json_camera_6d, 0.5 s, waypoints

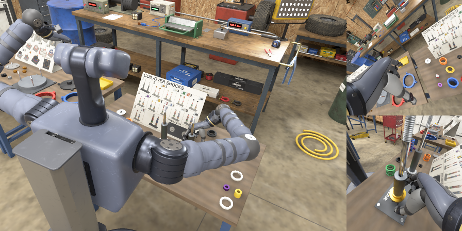R 95 144 1197, -20 96 19, -93 -25 26, 48, tips 15 3 124, 15 89 125, 6 44 74, -10 40 66, -22 39 59. L -496 -267 1120, -5 80 60, -39 53 -75, 72, tips 15 12 123, 15 -106 124, 6 -44 75, -10 -40 66, -22 -39 60. Base. Camera 1687, 5 -80 -60
{"right": {"position": [0.095, 0.144, 1.197], "rotation": [-0.295, 0.125, -0.947, -0.933, -0.250, 0.257], "gripper": 0.048, "thumb": [0.015, 0.003, 0.124], "index": [0.015, 0.089, 0.125], "middle": [0.006, 0.044, 0.074], "ring": [-0.010, 0.040, 0.066], "little": [-0.022, 0.039, 0.059]}, "left": {"position": [-0.496, -0.267, 1.120], "rotation": [0.917, 0.276, -0.287, -0.394, 0.531, -0.750], "gripper": 0.072, "thumb": [0.015, 0.012, 0.123], "index": [0.015, -0.106, 0.124], "middle": [0.006, -0.044, 0.075], "ring": [-0.010, -0.040, 0.066], "little": [-0.022, -0.039, 0.060]}, "base": [0.000, 0.000, 0.000]}

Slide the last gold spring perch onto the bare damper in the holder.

{"right": {"position": [0.231, 0.087, 1.143], "rotation": [-0.683, -0.065, -0.728, -0.610, -0.497, 0.617], "gripper": 0.048, "thumb": [0.015, 0.003, 0.124], "index": [0.015, 0.089, 0.125], "middle": [0.006, 0.044, 0.074], "ring": [-0.010, 0.040, 0.066], "little": [-0.021, 0.039, 0.059]}, "left": {"position": [-0.496, -0.267, 1.120], "rotation": [0.917, 0.276, -0.287, -0.394, 0.531, -0.750], "gripper": 0.072, "thumb": [0.015, 0.012, 0.123], "index": [0.016, -0.106, 0.124], "middle": [0.006, -0.043, 0.074], "ring": [-0.010, -0.040, 0.067], "little": [-0.021, -0.039, 0.060]}, "base": [0.000, 0.000, 0.000]}
